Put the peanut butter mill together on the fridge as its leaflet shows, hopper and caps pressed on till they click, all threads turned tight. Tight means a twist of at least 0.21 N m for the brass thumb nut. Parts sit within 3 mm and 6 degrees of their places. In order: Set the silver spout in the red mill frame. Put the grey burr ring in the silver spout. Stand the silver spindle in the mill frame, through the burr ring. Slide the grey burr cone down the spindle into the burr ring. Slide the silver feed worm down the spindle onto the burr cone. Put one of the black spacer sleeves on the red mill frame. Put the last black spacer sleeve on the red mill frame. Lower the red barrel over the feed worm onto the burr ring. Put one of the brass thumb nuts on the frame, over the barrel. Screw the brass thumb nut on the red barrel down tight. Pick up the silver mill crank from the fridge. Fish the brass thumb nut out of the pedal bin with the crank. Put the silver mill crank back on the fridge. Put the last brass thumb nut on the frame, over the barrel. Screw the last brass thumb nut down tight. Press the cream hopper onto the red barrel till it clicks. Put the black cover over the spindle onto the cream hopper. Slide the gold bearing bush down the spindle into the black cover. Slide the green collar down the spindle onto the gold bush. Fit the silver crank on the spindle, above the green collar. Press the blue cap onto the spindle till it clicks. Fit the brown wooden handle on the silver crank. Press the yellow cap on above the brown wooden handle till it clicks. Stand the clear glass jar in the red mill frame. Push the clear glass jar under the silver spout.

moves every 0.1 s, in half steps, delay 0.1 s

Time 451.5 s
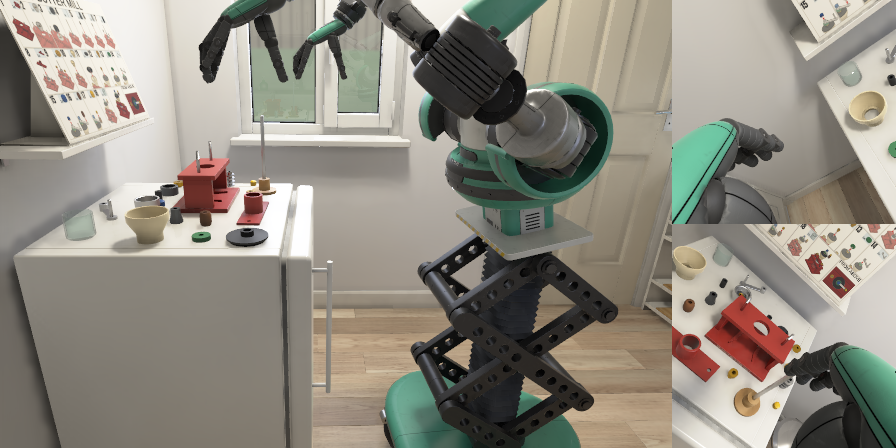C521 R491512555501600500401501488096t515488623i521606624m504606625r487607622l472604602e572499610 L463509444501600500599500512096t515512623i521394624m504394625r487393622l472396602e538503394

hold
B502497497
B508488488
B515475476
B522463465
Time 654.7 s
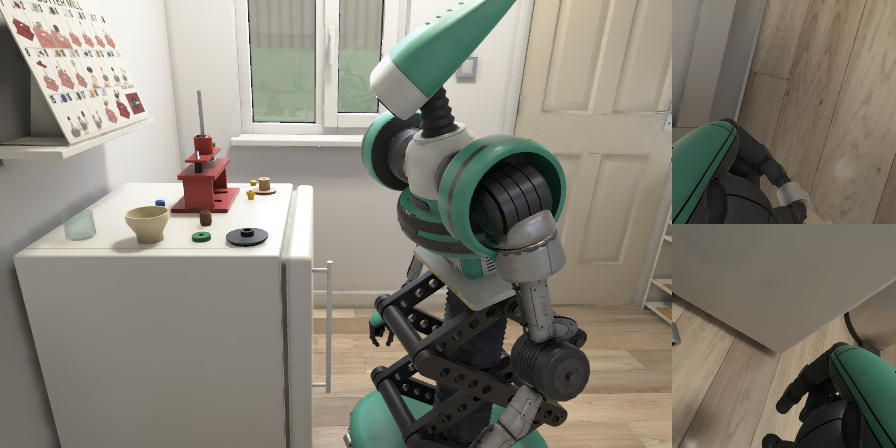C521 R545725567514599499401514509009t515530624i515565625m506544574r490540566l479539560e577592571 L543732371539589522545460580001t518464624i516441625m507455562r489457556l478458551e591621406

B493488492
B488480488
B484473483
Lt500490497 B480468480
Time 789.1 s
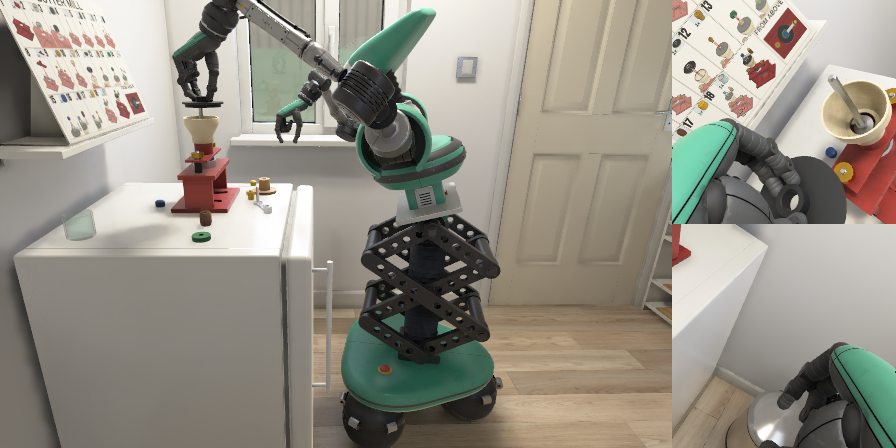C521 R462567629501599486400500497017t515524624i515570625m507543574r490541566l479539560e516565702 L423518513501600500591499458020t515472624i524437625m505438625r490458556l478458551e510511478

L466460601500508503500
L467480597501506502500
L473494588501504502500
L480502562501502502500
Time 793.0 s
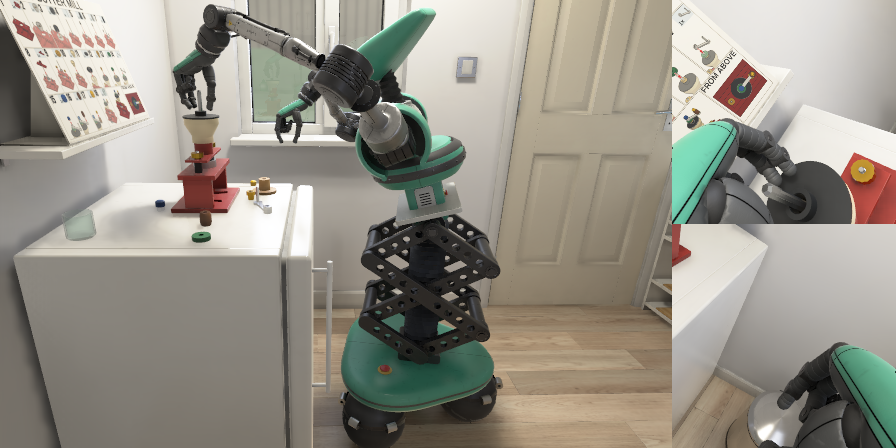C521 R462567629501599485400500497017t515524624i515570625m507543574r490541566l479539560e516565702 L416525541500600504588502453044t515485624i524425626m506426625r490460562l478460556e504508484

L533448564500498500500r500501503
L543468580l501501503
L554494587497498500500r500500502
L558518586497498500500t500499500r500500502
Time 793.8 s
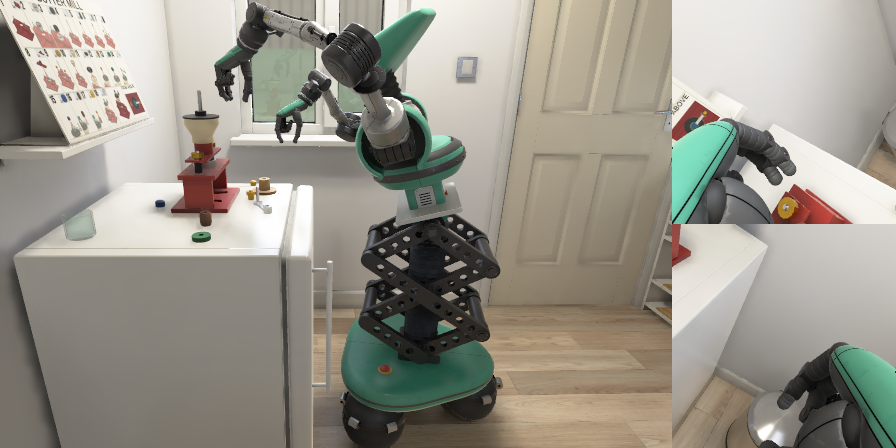C521 R462567629501599485400500497017t515524624i515570625m507543574r490541566l479539560e516565702 L436531567500600502590501456041t515481624i524425626m507425625r490460566l479461560e509500489

L549596494
L541598478499498498500
L533598464500498500500e513552449
L525596454498496501500e512560447
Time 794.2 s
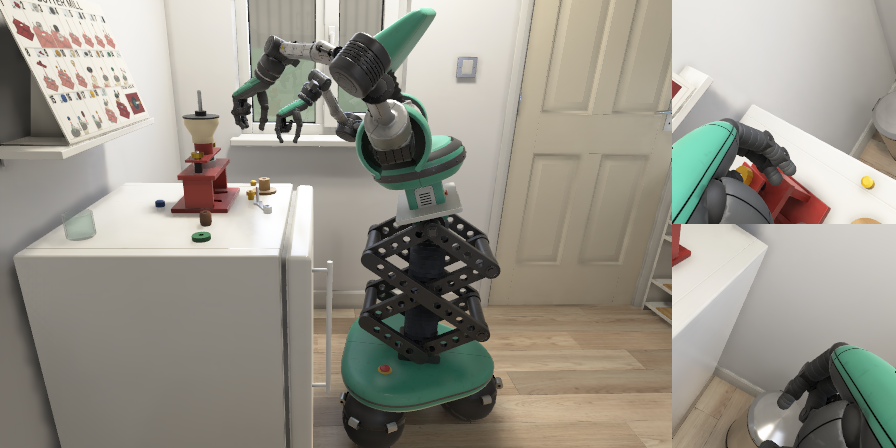C521 R462567629501599485400500497017t515524624i515570625m507543574r490541566l479539560e516565702 L445551564500600502590501457041t515481624i524425626m507425625r490460566l479461560e512507480

L518594445497496500500
L510590441
L500588439
L491580441497498500500
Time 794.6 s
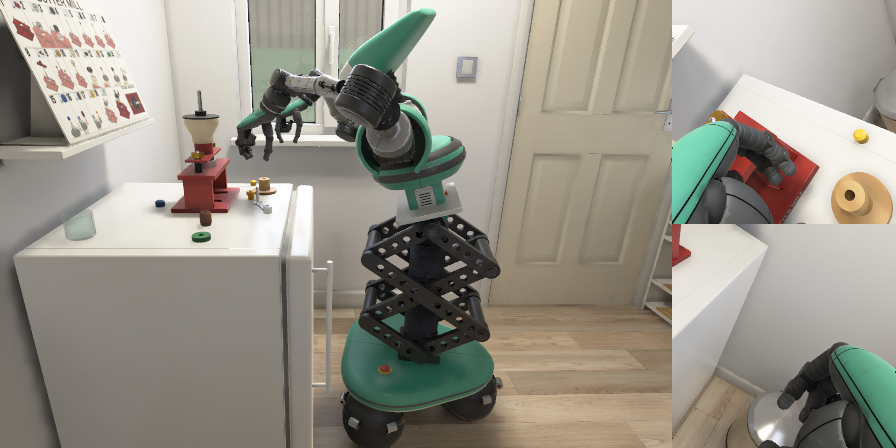C521 R462567629501599485400500497017t515524624i515570625m507543574r490541566l479539560e516565702 L447569553500600501591500459041t515481624i524425626m507425625r490460566l479461560e515523469

L481566451
L477548465
L484526482
L492510493500500500500
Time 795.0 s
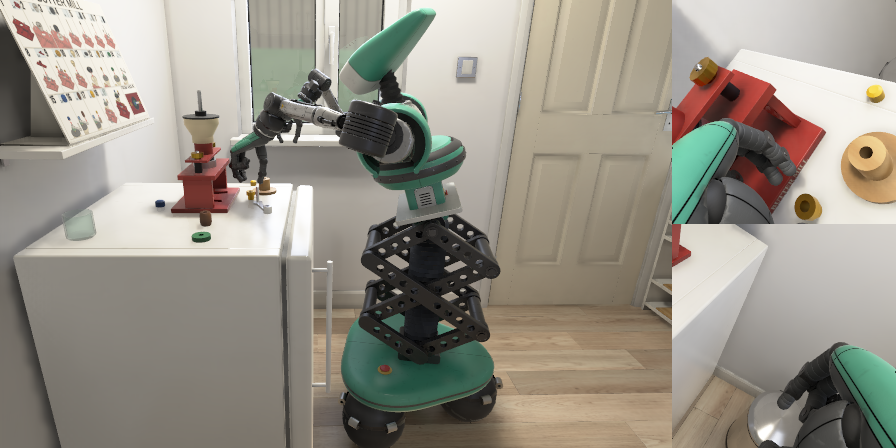C521 R462567629501599485400500497017t515524624i515570625m507543574r490541566l479539560e516565702 L443580545500600500592500460041t515481624i524425626m507425625r490460566l479461560e515533465

hold
hold
hold
L504512502i500502500m500501500
L504526502t501494499i499504499m500503499r500500499l500500499
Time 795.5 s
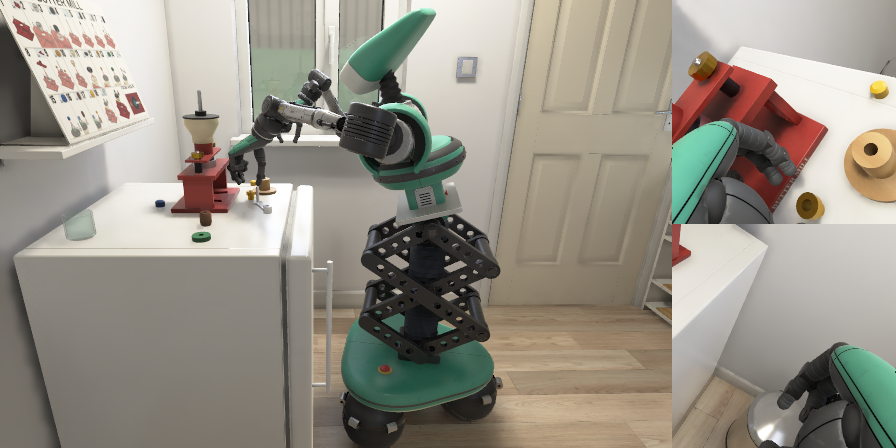C521 R462567629501599485400500497017t515524624i515570625m507543574r490541566l479539560e516565702 L443581545500600500591500460040t515481624i524426626m507425625r490460566l479461560e515534465

L504536502t500498500i500503500m500502500r500500501l500500499
L500532500t500497500i500503500m500502500r500499500
L500522500t500492499i500505499m500504499r500499498l500500498
Lt500499500i500501500m500501500r500500499l500500501
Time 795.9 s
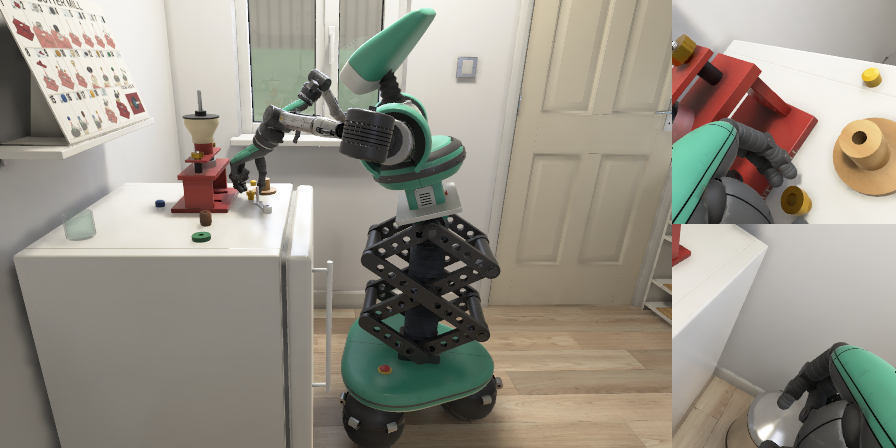C521 R462567629501599485400500497017t515524624i515570625m507543574r490541566l479539560e516565702 L443587545500600500591500460032t515476624i524430625m507428625r490459566l479461559e515536465

Lt500502500i500498500r500501501
Lt500505501m500498501
Lr500500501
Lt500497500i500505500m500505500
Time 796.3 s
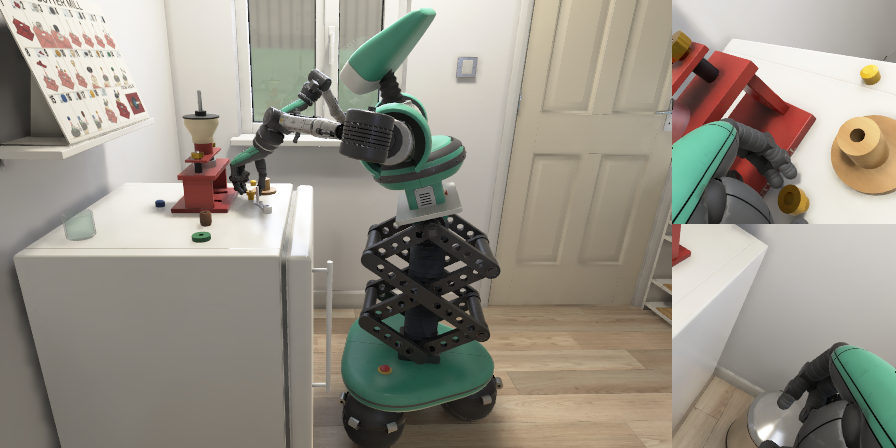C521 R462567629501599485400500497017t515524624i515570625m507543574r490541566l479539560e516565702 L443587545500600500591500460035t515478624i524428625m507428625r490460566l478461560e515536465

Lt500495500i500505500
Lt500495500i500505500
Lt500496500i500505500m500505500
Lt500497500i500505500m500505500
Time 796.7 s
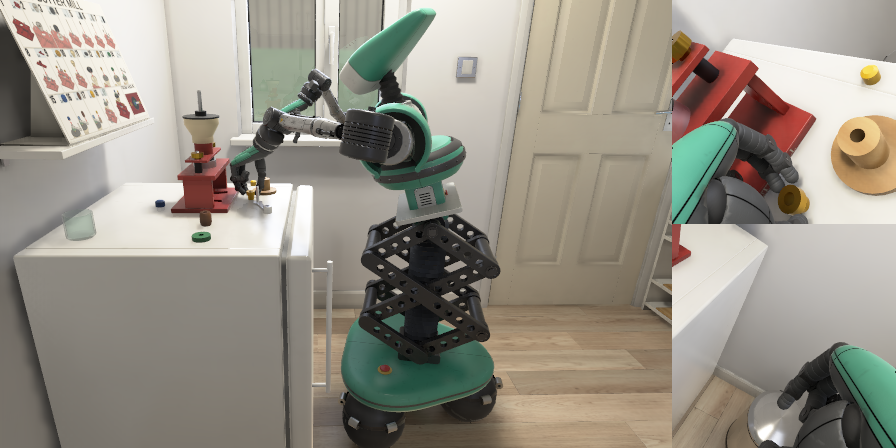C521 R462567629501599485400500497017t515524624i515570625m507543574r490541566l479539560e516565702 L443587545500600500591500460024t515473624i524434625m507434625r490460566l478461560e515536465

Lt500497500i500505500m500505500
Lt500496500i500505500m500505500
Lt500501500i500503500m499500500
Lt500496499m500501499r500500499l500500499
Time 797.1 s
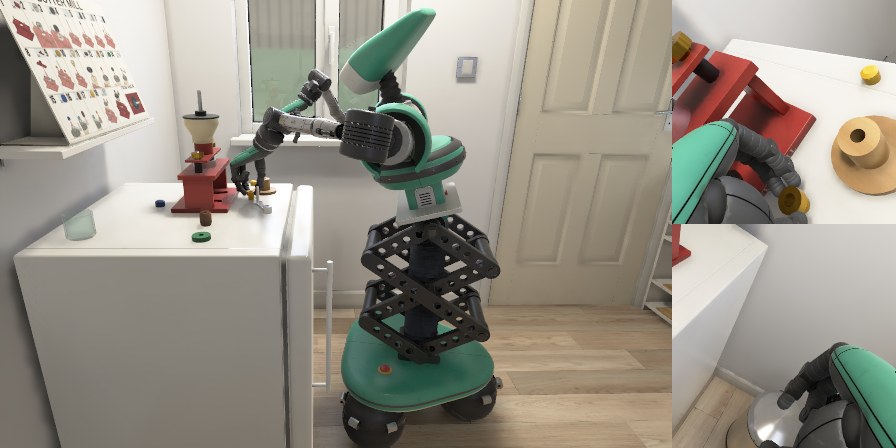C521 R462567629501599485400500497017t515524624i515570625m507543574r490541566l479539560e516565702 L443587545500600500591500460019t515472625i524439626m506438626r490460566l478461560e515536465

Lt500491497i499503498m500503498r500500497l501500497
Lt501487497i499504498m500505498
Lt501489497r500500497
L502486499i499506498m499506498r500500497l501499497
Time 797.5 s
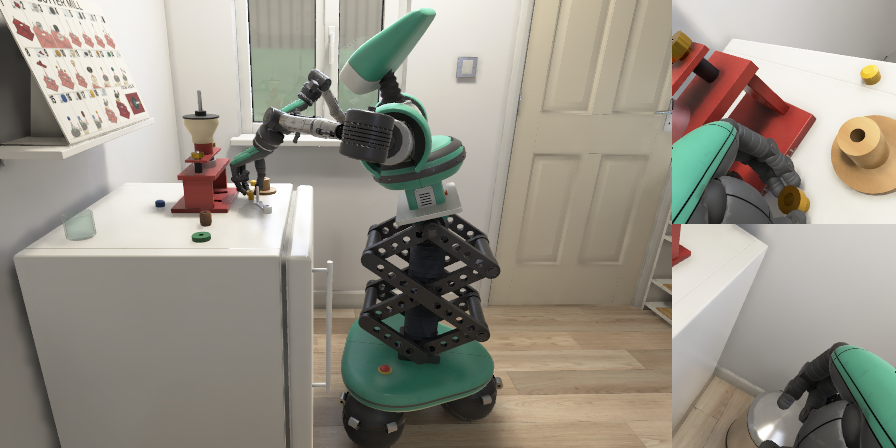C521 R462567629501599485400500497017t515524624i515570625m507543574r490541566l479539560e516565702 L443587545500600500591500460017t515470624i524438625m506438625r490460563l479461557e515536465

L502464499
L503436495m500506498r500500497
L509412485500502500500m500505498r500500497l500500498
L512398470
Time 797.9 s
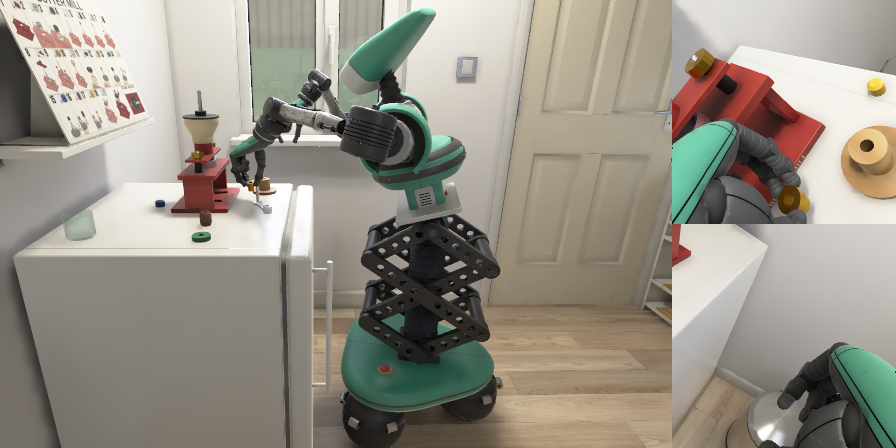C521 R462567629501599485400500497017t515524624i515570625m507543574r490541566l479539560e516565702 L444576544500600500591500459016t515470624i524439625m506439625r490460560l479460554e517535465

L515394455500504500500r500499497l500500498
L511394446
L501394443499502498500
L490392449499502498500r499499499l500499499
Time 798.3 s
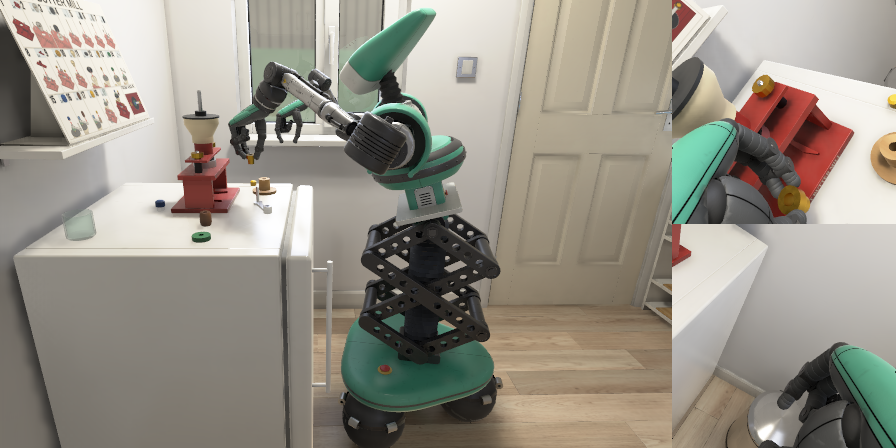C521 R462567629501599485400500497017t515524624i515570625m507543574r490541566l479539560e516565702 L445555534499600501591501458016t515470624i524439625m506439625r491459557l479460552e519538463

L479390458499504498500
L465390469e500412528
L454392480499502498500r500499499l500499499e491404540
L443398496
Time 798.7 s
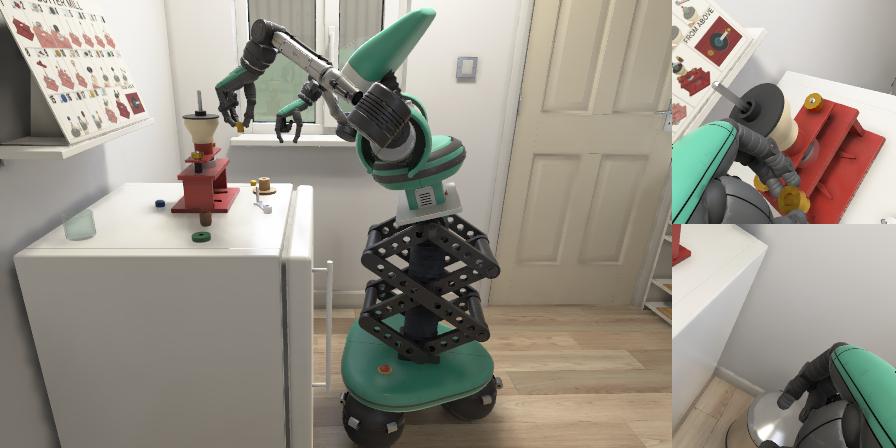C521 R462567629501599485400500497017t515524624i515570625m507543574r490541566l479539560e516565702 L439533527501600500590499456016t515470624i524439625m506439625r490458557l478459552e520521468

L433402509500502500500
L425414524
L419426536500502503500
L421444545500502503500
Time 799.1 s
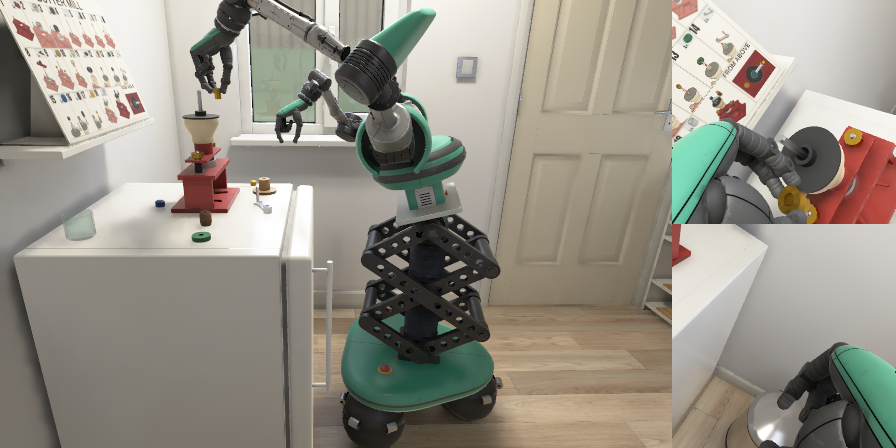C521 R462567629501599486400500497017t515524624i515570625m507543574r490541566l479539560e516565702 L425516531501600500589499454016t515470624i524439625m506439625r490458556l478458551e511504483

L428462547
L449480535501502502500
L474492516
hold
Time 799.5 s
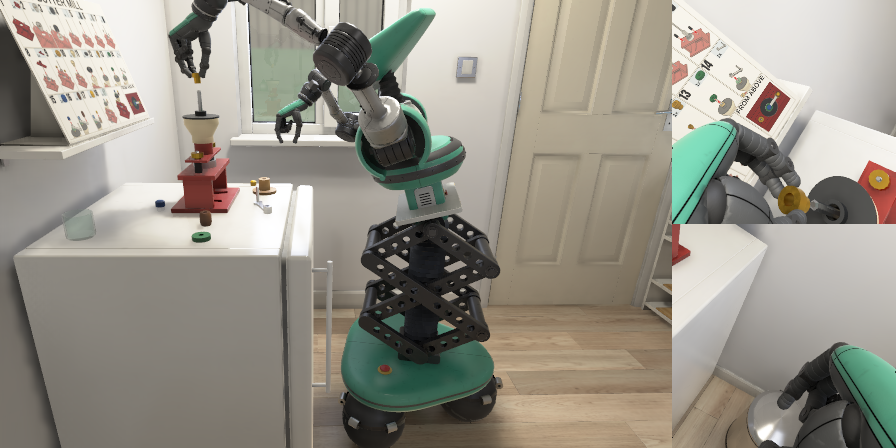C521 R461567629501599485400500497017t515524624i515570625m507543574r490541566l479539560e516565702 L414511539501600500588499453016t515470624i524439625m506439625r490458556l478458551e503499495

hold
hold
hold
hold
L508512504498498504500
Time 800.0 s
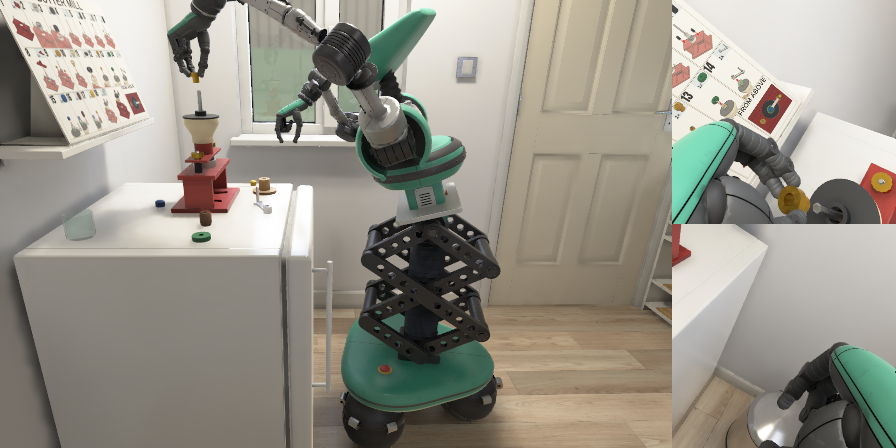C521 R462567629501599485400500497017t515524624i515570625m507543574r490541566l479539560e516565702 L414511539500600500588500453016t515470624i524439625m506439625r490458556l478458551e503499495

L513522507495500507500
L512522506
L504512502
L496508498
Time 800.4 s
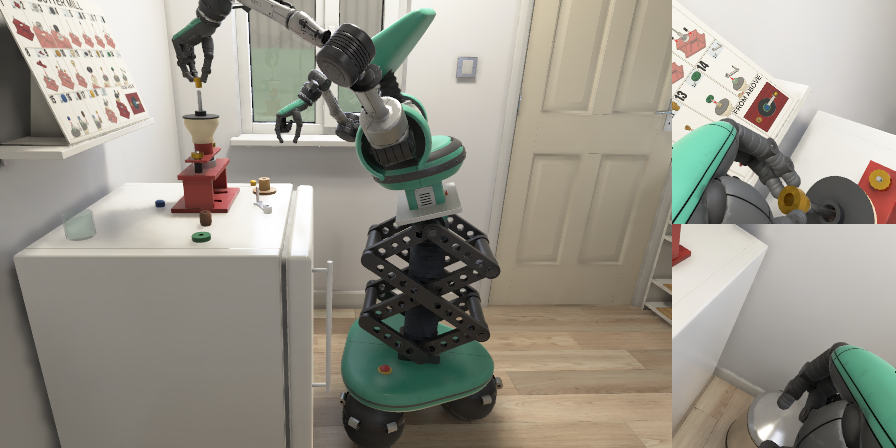C521 R462567629501599485400500497017t515524624i515570625m507543574r490541566l479539560e516565702 L415514539497600498588501453016t515470624i524439625m506439625r490458556l478458551e505500491

L494508499
L497508500
L500512500
L502526499
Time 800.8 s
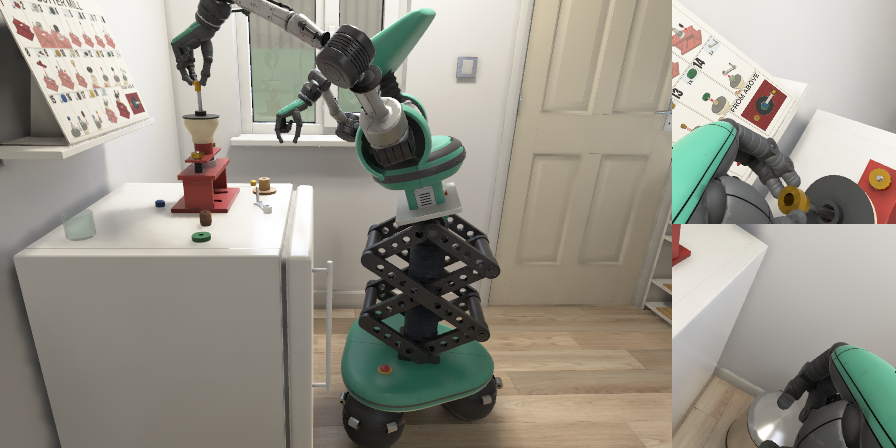C521 R462567629501599485400500497017t515524624i515570625m507543574r490541566l479539560e516565702 L415516539498600498588501453016t515470624i524439625m506439625r490458556l478458551e505501491

L502542499
L502554499
L503554500
L503546500
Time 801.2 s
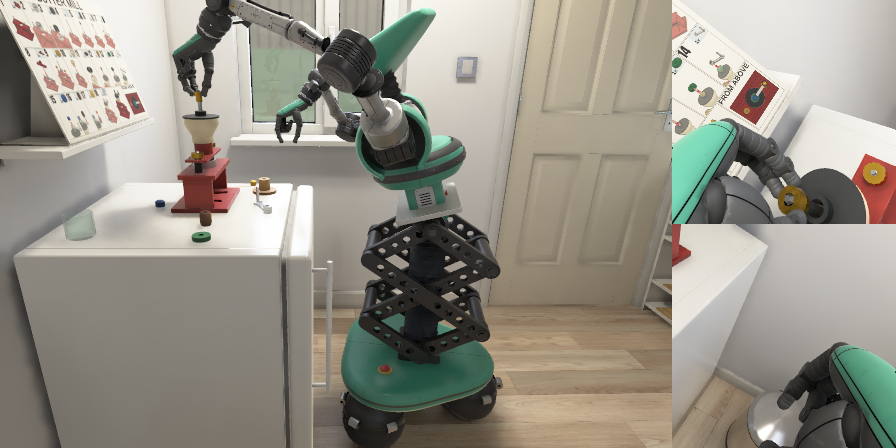C521 R462567629501599485400500497017t515524624i515570625m507543574r490541566l479539560e516565702 L415525539498600498588501453016t515470624i524439625m506439625r490458556l478458551e506504487

L501534502
L500518500
L500506500
hold
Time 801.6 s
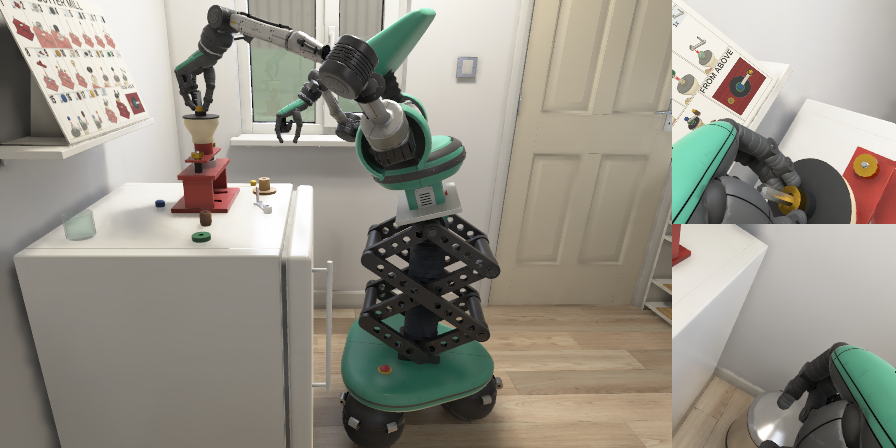C521 R462567629501599485400500497017t515524624i515570625m507543574r490541566l479539560e516565702 L415531539497600498588501453016t515470624i524439625m506439625r490458556l478458551e506505485

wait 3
L502500499
hold
hold
Lt500495499i500503499m500503499
Lt500501500i500501500m500501500
Li500499500m500499500
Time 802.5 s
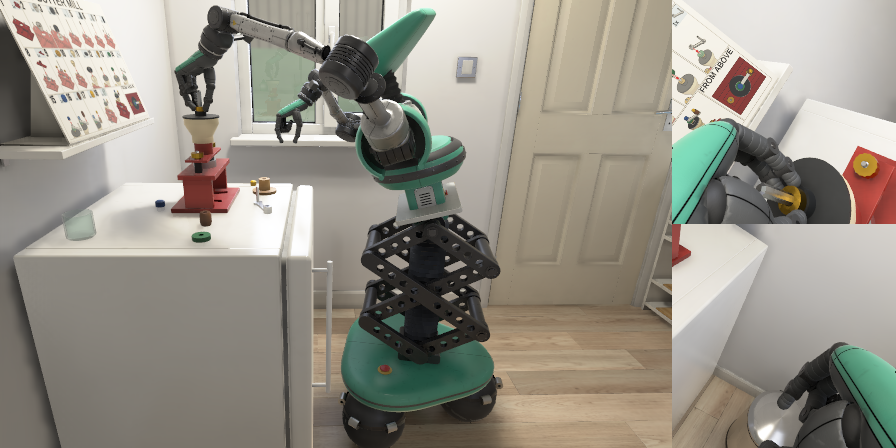C521 R462567629501599485400500497017t515524624i515570625m507543574r490541566l479539560e516565702 L415531539497600498588501453017t515471624i524439625m506439625r490458556l478458551e506506485

Lt500501500i500498500m500498500
Lt500501500i500497500m500497500
Lt500502500i500497500m500496500
Lt500508500i500490500m500489500r500500503l501502502
